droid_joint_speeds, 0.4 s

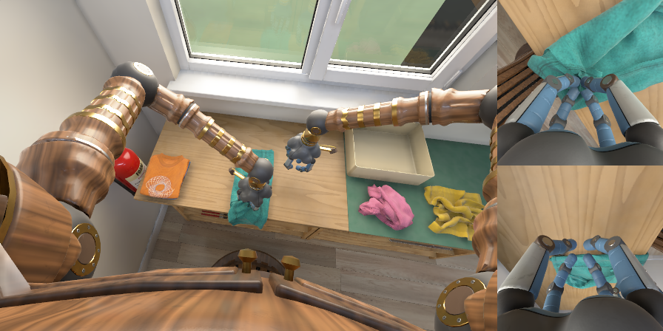R joints 33 84 -128 102 76 -49 -60, 592 -118 939, 0 9 -100, -71 71 7, 26, tips 0 -23 179, 22 0 179, 0 22 179, -23 0 179. L joints 20 74 -133 112 56 -65 -53, 420 46 882, 0 9 -100, 94 33 3, 8, tips 0 14 178, 14 0 179, 0 -13 179, -14 -1 179. Torso joints 565. Base. Camera 102 9 1790, 46 7 -88, 15 -99 0

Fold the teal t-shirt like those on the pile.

[0.00, 0.00, 0.00, 0.00, 0.00, 0.00, 0.00, 0.87, 0.000, 0.000, 0.000, 0.000, 0.000, 0.000, 0.000, 0.000, 0.000, 0.000, 0.000, 0.000, -0.01, -0.01, 0.00, 0.00, -0.01, -0.01, 0.01, 0.80, 0.000, 0.038, 0.010, 0.052, 0.001, 0.014, 0.000, -0.050, 0.016, -0.052, 0.000, 0.014, 0.000, 0.000, 0.000, 0.000]
